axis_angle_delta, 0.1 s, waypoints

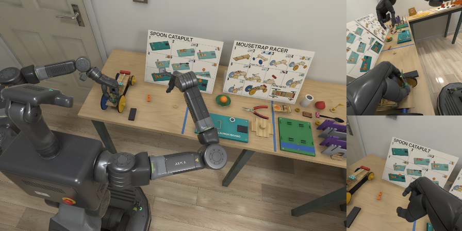R 517 -280 208, 0 41 -91, 100 0 0, 19, tips 15 23 124, 15 71 126, 6 43 74, -10 41 66, -22 40 59. L 454 5 107, -35 -14 -93, -29 96 -4, 2, tips 16 -36 123, 16 -60 124, 7 -45 62, -10 -43 56, -22 -42 51. Base. Camera -179 -432 1023, 55 10 -83, 21 -98 2

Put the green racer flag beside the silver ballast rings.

right position: 0.0 0.0 0.0; rotation: -0.97 -0.26 -0.04 0.4; gripper: 1.9; thumb: 0.0 0.0 0.0; index: 0.0 0.0 0.0; middle: 0.0 0.0 -0.1; ring: 0.0 0.0 0.0; little: 0.0 0.0 -0.1
left position: 0.0 0.0 0.0; rotation: 0.41 0.46 0.79 0.4; gripper: 0.0; thumb: 0.0 0.0 0.0; index: 0.0 0.1 0.0; middle: 0.0 0.1 0.1; ring: 0.0 0.1 0.0; little: 0.1 0.2 0.1
base: 0.0 0.1 0.0
